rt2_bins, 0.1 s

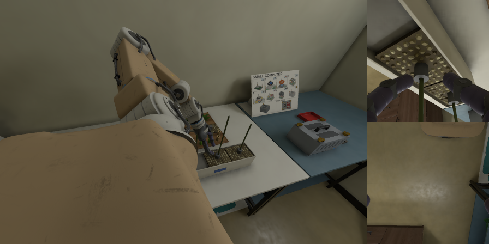R 366 -182 307, 0 0 -100, 0 100 0, 126, tips 0 -74 146, 0 74 147. L 256 431 125, 44 -24 -87, 49 87 0, 33, tips 0 25 146, 0 -24 147. Base. Head 77 40. Camera 38 85 616, 17 74 -65, 97 -23 0

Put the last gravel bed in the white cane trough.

0 128 128 128 128 128 128 0 128 128 128 128 128 128 131 139 130 128 128 146 188 128 128 128 128 128 128 128 128 128 128 128
